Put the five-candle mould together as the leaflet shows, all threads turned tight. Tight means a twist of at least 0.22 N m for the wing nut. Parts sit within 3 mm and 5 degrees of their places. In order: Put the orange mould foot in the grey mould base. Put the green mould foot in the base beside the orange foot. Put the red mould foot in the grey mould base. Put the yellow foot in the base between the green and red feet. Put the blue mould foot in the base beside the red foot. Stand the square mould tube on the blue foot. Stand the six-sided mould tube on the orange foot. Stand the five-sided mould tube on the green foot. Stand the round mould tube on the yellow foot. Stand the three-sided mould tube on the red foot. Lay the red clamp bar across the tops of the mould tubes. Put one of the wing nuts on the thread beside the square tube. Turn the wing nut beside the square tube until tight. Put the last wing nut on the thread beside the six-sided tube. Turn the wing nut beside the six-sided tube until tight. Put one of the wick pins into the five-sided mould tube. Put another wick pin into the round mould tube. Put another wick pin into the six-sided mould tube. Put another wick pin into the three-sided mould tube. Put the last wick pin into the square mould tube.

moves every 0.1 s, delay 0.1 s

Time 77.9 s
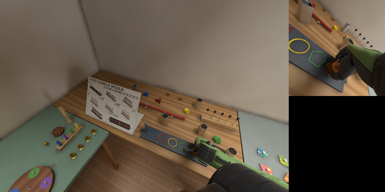C543 R573675320509599495542501591041t515518625i524574626m506574626r490543555e605600248

R499508500e501507500
hold
R500501499t502516497
hold
hold
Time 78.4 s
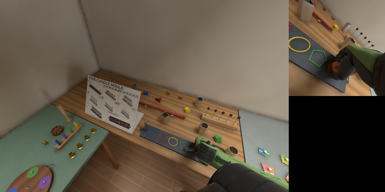C543 R573675320509599495542501591041t515518625i524574626m506574625r490543555e606600248

Rt501511498i500495499m500494498
Rt500503500i500498500m500498500
Rt500499500i500501500m500501500
Rt500498500i500503500m500503500
Rt500497500i500504500m500504500
Rt500496500i500506500m500505500r500500501
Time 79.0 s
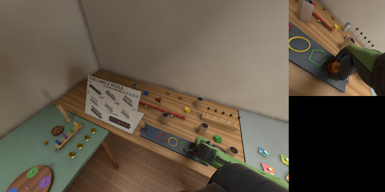C543 R573675320509599495542501591047t515515625i524576626m506576625r490543555e606600248

Ri500507500m500505500r500498505
Ri500504500r500497506
Rr500497507
Rr500499506
Rt500501500i499499500
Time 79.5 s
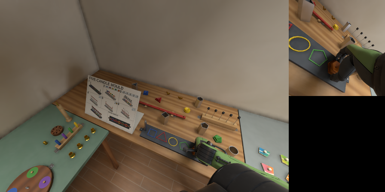C543 R573675320509599495542501591055t515512625i524582626m506581625r490540562e606600248

hold
hold
R500499500r500500501
R500495500e500495500
R500489500e500489500
R500482500e500482500
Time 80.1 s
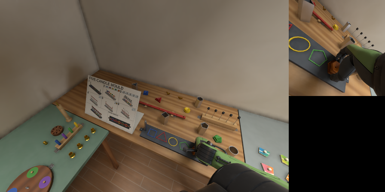C543 R573675320509599495542501591054t515512625i523581626m506581625r490540566e606600248

R500476500e501477501
R500471500e503472503
R500472500e503472502
R500474501e501475501
R500476501e501476501
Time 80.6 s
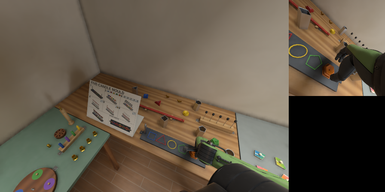C543 R573673320509599495542500591054t515512625i523581626m506581625r490540566e607597249

R500477500e500477500
R500477500e500477500
R500476500e500476500
R500476501e500476500
R500476500e500477500
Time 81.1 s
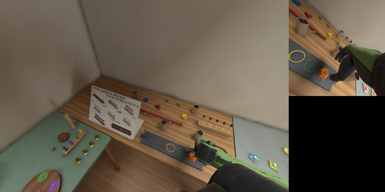C543 R573674320509599495542500591054t515512625i523581626m506581625r490540566e607597249

R500479500e498480498
R500485500e497485497
hold
hold
R499500500
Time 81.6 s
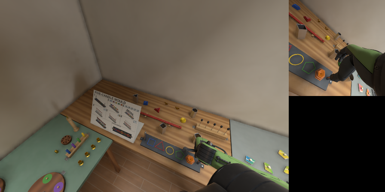C543 R573675320509599495542501591054t515512625i523581626m506581625r490540566e606600248

hold
hold
R507493504502499499500t500497500i500503500m500503500
R516488508504497499500
R528490515504495499500
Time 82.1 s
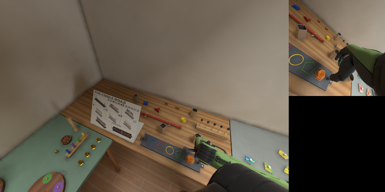C543 R576672322510599497541498591058t515511625i523583626m506583625r490540566e610594252

R536497520503493499500
R541502523501493499500
R541504522499493499500
R541506522498493500500
R541506522498492502500
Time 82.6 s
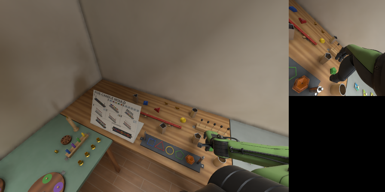C543 R594673331511599500530496595059t515510625i523584626m506584625r490540566e615571271

R538506520498492504500
R534504516498492505500
R528502511499492506500
R522501508500493506500
R515502503501495505500
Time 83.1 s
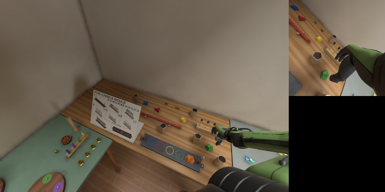C543 R611676340503600498516502599059t515510625i523584626m506584625r490540566e615568274

R509504499502497503500
R504503499
hold
hold
R499500500
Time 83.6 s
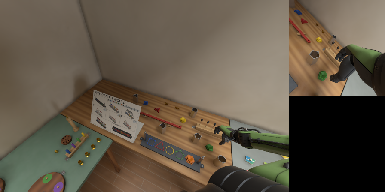C543 R615677340499600500512500599059t515510625i523584626m506584625r490540566e615570272

hold
R500504500e500505499
R500510500e500511499
R500517500e500517499
R500522501e500524497
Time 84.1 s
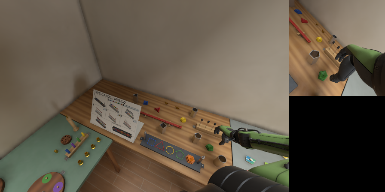C543 R615677340500600500512500599059t515510625i523584626m506584625r490540566e615571271

R500528501e500531493
R500529501e500532492
R500528500e500529495
R500526501e500527497
R499525502e500524499
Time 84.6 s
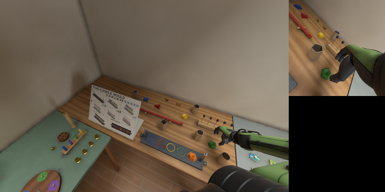C543 R615678340500600501512499599059t515510625i523584626m506584625r490540566e615573269

R499524502e500523500
R500525502e500525498
R500525501e500524499
R500525501e500524499
R500524502e500522501
